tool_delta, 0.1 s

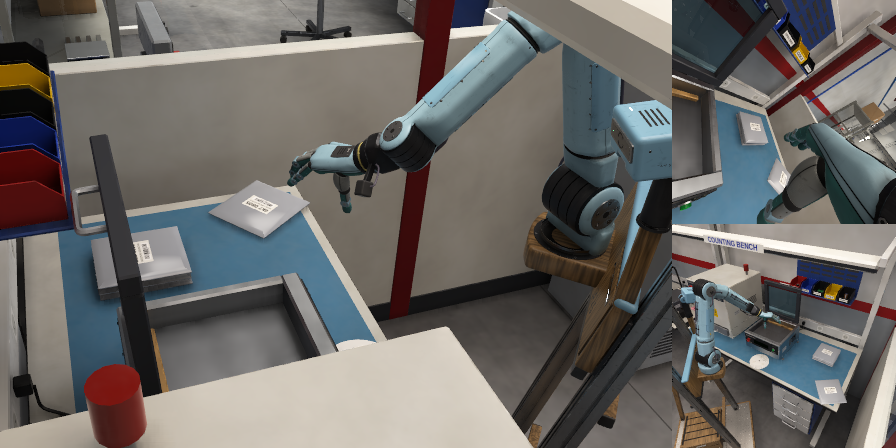R 9 749 1155, -17 93 31, -90 -28 34, 96, tips 15 -12 123, 21 106 124, 4 106 125, -13 107 122, -28 104 102. Camera 2016, 3 58 81, 100 -5 0

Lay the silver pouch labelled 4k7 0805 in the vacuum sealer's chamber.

R472536562499500500500
